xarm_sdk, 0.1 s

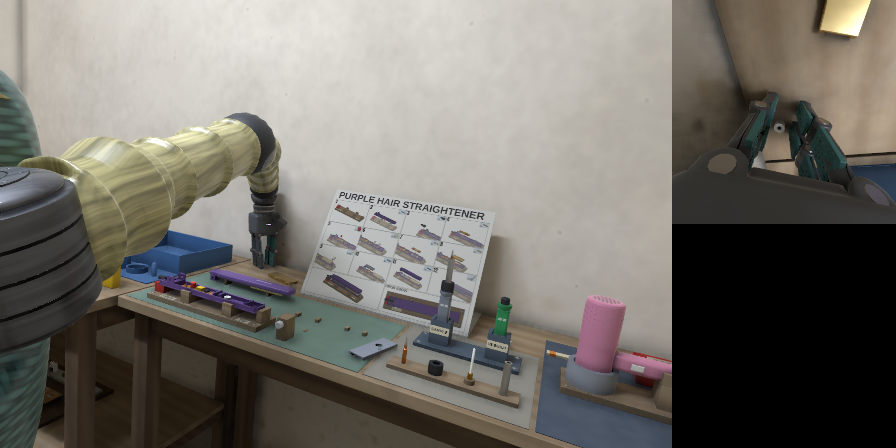R 949 222 18, 8 -3 -100, -92 38 -9, 27. Base. Camera -101 -634 368, 85 50 -16, 52 -85 10
arm.set_servo_cartesian([949.4, 222.0, 18.1, -175.0, 0.1, -112.2])
arm.set_gripper_position(202)
base.move(0.0, 0.0, 0.0)

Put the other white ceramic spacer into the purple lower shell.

arm.set_servo_cartesian([949.6, 221.9, 17.8, -174.9, 0.2, -112.2])
